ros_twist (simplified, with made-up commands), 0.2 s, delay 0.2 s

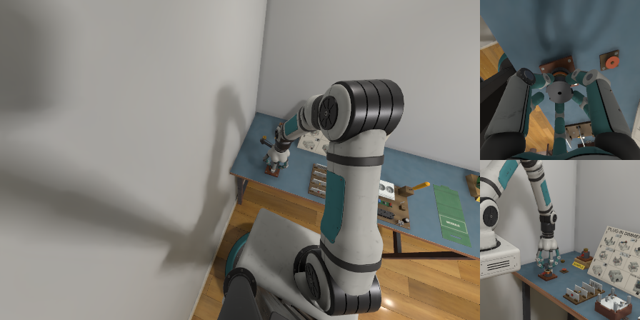R 479 238 924, -1 0 -100, 39 -92 0, 42, tips 0 -29 147, 27 -9 147, 16 24 147, -18 23 147, -37 -12 146. Base. Camera 2 217 1738, 44 21 -87, 43 -90 0

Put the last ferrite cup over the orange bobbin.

twist: {linear: {x: -0.002, y: 0.003, z: -0.027}, angular: {x: 0.00, y: 0.00, z: 0.00}}
gripper: {position: 0.027}
thumb: {thumb_x: 0.000, thumb_y: 0.000, thumb_z: 0.000}
index: {index_x: 0.000, index_y: 0.000, index_z: 0.000}
middle: {middle_x: 0.000, middle_y: 0.000, middle_z: 0.000}
ring: {ring_x: 0.000, ring_y: 0.000, ring_z: 0.000}
little: {little_x: 0.000, little_y: 0.000, little_z: 0.000}
cmd_vel: {linear: {x: 0.000, y: 0.000}, angular: {z: 0.00}}
